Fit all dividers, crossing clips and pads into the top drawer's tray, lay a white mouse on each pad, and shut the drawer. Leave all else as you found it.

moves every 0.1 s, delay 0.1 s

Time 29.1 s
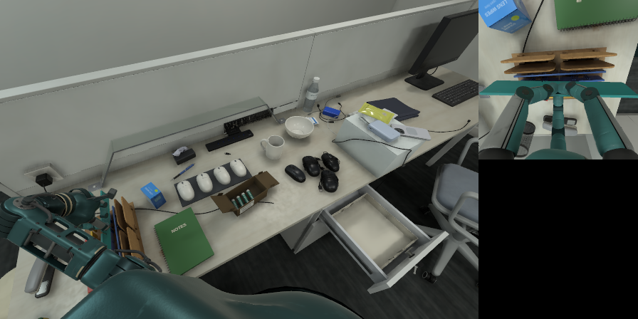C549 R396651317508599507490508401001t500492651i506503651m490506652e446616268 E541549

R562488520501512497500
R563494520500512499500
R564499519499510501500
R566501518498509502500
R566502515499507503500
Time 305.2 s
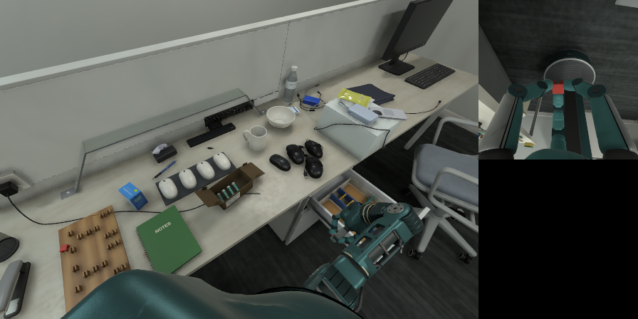C549 R584681313475596488513491401017t500481653i516509653m488507652e548632269 E541549

R514527473505503485500i492491495
R508516483502502490500i492491495
R503507493i492491495
Ri492491495
Ri492491495
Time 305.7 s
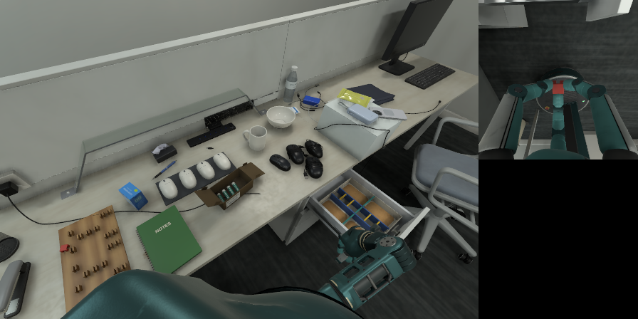C549 R590692303493600495507495400017t500481653i516509653m488507652e538641257 E541549

Ri492491495
Ri492491495 B502500500
Ri492491495 B510500500
Ri492491495 B521500500
R502501502500500500500i492491495 B532500500
R502502502i492491495 B542500500
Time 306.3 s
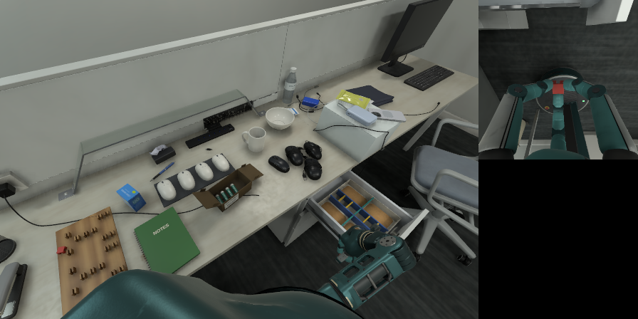C549 R590691304493600495507495400017t500481653i516509653m488507652e539642258 E541549

Ri492491495 B551500499
Ri492491495 B558500499
Ri492491495 B562500500
Ri492491495 B565500500
Ri492491495 B567500499
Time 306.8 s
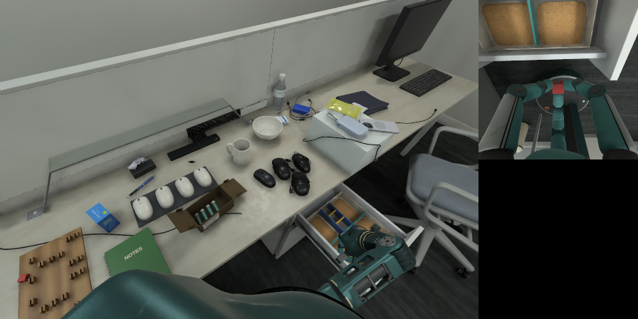C549 R590691303493600495507495400017t500481653i516509653m488507652e538641257 E541549

Ri492491495 B567500499
Ri492491495 B563500499
Ri492491495 B558500500
Ri492491495 B552500500
Ri492491495 B544500500
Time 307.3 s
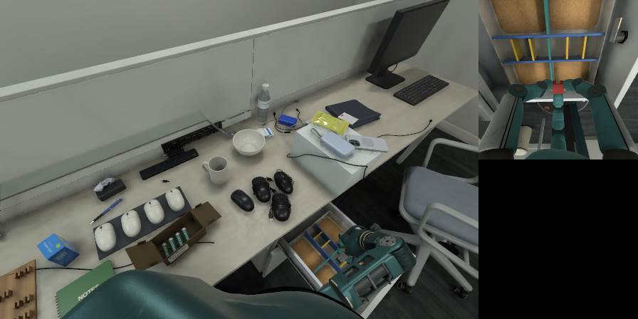C549 R590692303493600495507495400017t500481653i516509653m488507652e539641258 E541549

Ri492491495 B534500499
Ri492491495 B524500500
Ri492491495 B513500500
Ri492491495
Rt501508496i492491495
